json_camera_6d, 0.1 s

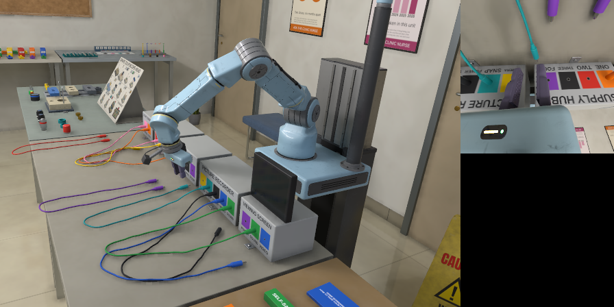R -178 60 1337, 13 85 51, -66 -31 68, 24. Base. Camera 630, 7 -93 -37
{"arm": {"position": [-0.178, 0.060, 1.337], "rotation": [-0.737, 0.430, -0.522, -0.663, -0.308, 0.682], "gripper": 0.024}, "base": [0.000, 0.000, 0.000]}

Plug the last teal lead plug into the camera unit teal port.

{"arm": {"position": [-0.179, 0.059, 1.339], "rotation": [-0.737, 0.429, -0.523, -0.664, -0.314, 0.678], "gripper": 0.024}, "base": [0.000, 0.000, 0.000]}
